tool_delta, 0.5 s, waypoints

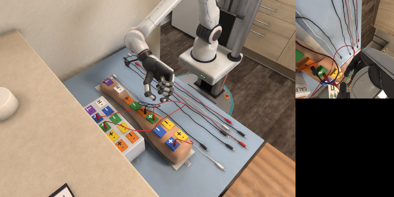R 23 676 515, -3 29 -96, 86 50 13, 8, tips 25 46 155, 25 88 157, 9 61 105, -14 57 94, -31 56 83. Base. Camera 860, -3 79 62, 100 3 0

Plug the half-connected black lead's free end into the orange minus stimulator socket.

R450536514479494426499t500500500i499500500m500500500r500500499l500500500 B500500500
